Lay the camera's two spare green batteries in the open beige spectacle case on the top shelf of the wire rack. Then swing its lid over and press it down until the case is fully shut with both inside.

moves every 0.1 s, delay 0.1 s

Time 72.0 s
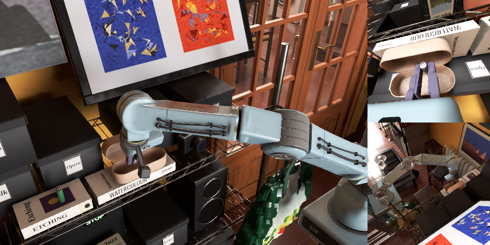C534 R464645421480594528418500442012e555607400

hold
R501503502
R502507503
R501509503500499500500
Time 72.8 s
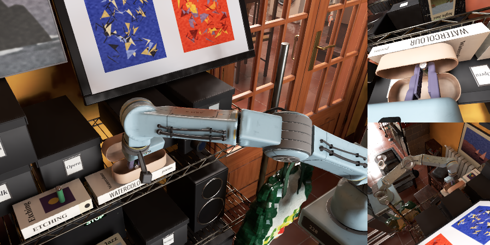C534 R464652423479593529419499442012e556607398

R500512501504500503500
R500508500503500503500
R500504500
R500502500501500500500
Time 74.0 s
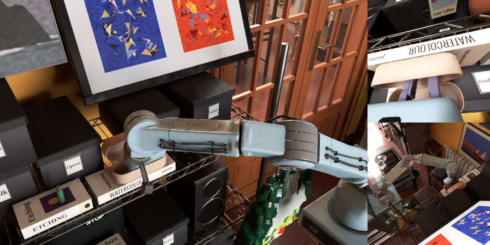C534 R464656423476591534419500441021e558608392

R500493499
R501485497499501501500
R500475493495505502500
R497470490490510504508
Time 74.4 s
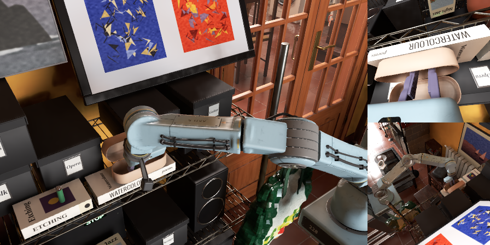C534 R464652421475591533418498443021e558607393

R493478489484515506500
R490488488479518507500
R488493487477520508500
R488495488477521508500
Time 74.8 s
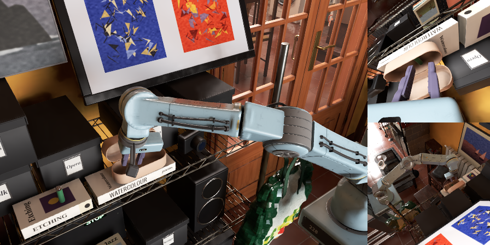C534 R461643416472595515408478467029e556605400

R488496489477521508500
R487496490477521508500
R487496490477520508500
R487496490477520509500
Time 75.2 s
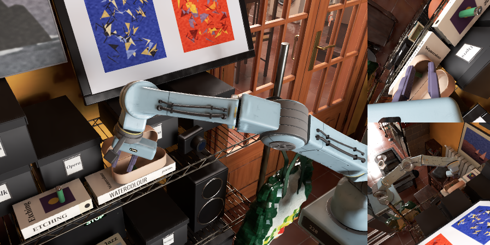C534 R455641411462592493408463508029e556604405

R487497492478520508500
R487497492478521508500
R485498493477521509500
R486497494477520509500
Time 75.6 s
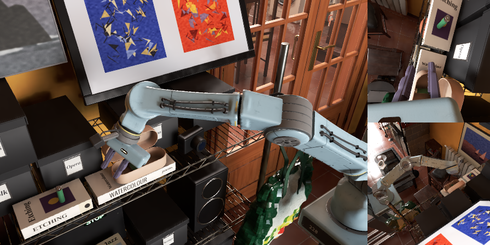C534 R449640408446581477422462549029e558601405

R486497495477520508500
R485497494478521508500
R485498495478521508500
R486499496478520508500
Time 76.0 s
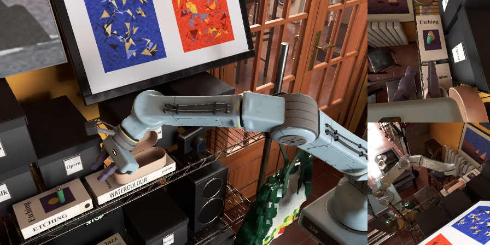C534 R443639405429564472447477581029e559600403

R487499498481518508500
R490499497485514506500
R493499498489510504500
R496499500494506503500
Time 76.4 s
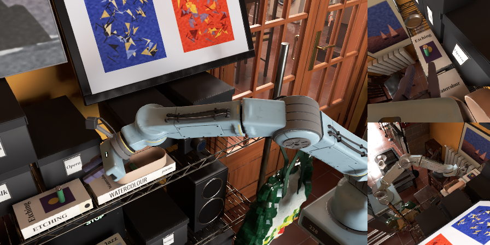C534 R438638404417550476470497595029e560600401

R498500500497503502500
hold
hold
R495504499
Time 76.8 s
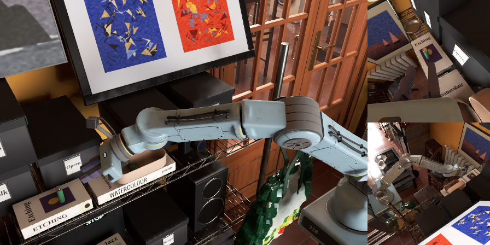C534 R437638404415547477474500597029e560600401

R489509497
R481517495
R476521493
R475521493500499500500
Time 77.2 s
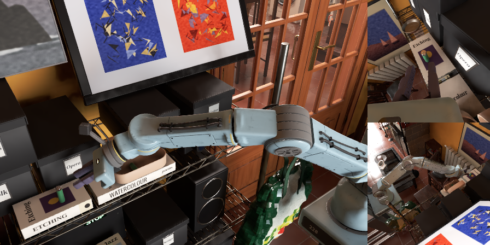C534 R431643402415547477474500597029e556605401

R478517494
R485511495
R491507495
R495504497
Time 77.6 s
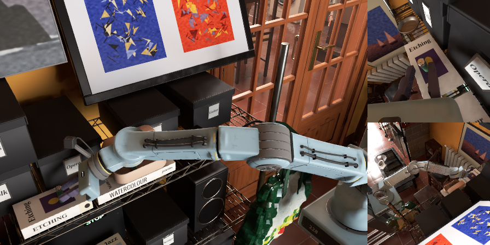C534 R423650399415547477474500596029e548617402

R497502498
R498501499
hold
hold
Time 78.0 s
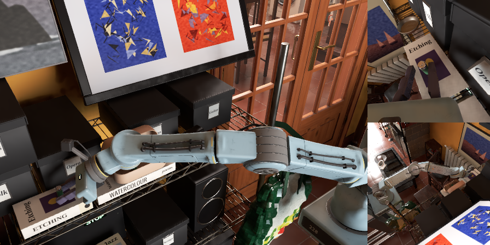C534 R422651399415547477474500596029e547620402

R500499500501500500472
hold
R500500500500500500500
hold
